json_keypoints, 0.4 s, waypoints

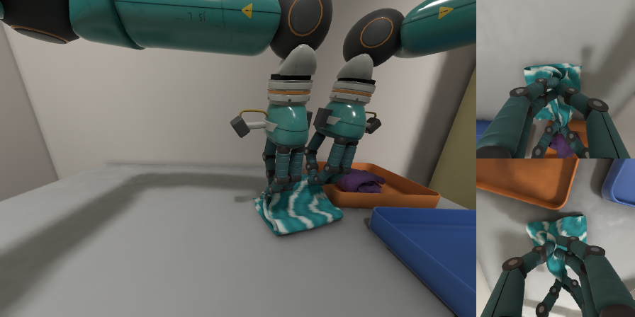R 513 -121 76, 9 17 -98, -94 -31 -14, 0, tips 0 -11 145, 12 7 146, -12 4 147. L 471 -33 74, 18 2 -98, 93 31 18, 0, tips 0 11 146, 12 -3 146, -12 -2 147. Base. Head 6 17. Camera 195 10 208, 95 10 -29, 10 -99 0
{"right": {"points": [501.9, -141.1, 193.3, 522.5, -118.0, 76.9, 503.7, -124.2, 74.1], "thumb": [0.0, -11.0, 145.4], "index": [11.5, 7.1, 146.3], "middle": [-11.5, 3.9, 147.1]}, "left": {"points": [449.4, -35.4, 192.4, 480.2, -29.8, 76.1, 461.6, -36.1, 72.6], "thumb": [0.0, 10.7, 145.8], "index": [11.5, -3.0, 146.1], "middle": [-11.5, -2.4, 147.1]}, "base": [0.0, 0.0, 0.000], "head": [0.102, 0.298]}

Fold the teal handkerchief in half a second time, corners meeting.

{"right": {"points": [490.2, -150.0, 173.3, 539.6, -114.2, 69.6, 522.7, -120.7, 61.1], "thumb": [0.0, 1.3, 139.8], "index": [11.5, -1.2, 142.7], "middle": [-11.5, -7.7, 142.2]}, "left": {"points": [435.3, -43.7, 172.1, 495.8, -25.7, 69.5, 479.2, -32.3, 60.5], "thumb": [0.0, -3.0, 139.7], "index": [11.5, 6.1, 141.8], "middle": [-11.5, 8.7, 142.0]}, "base": [-0.5, -0.2, 0.000]}
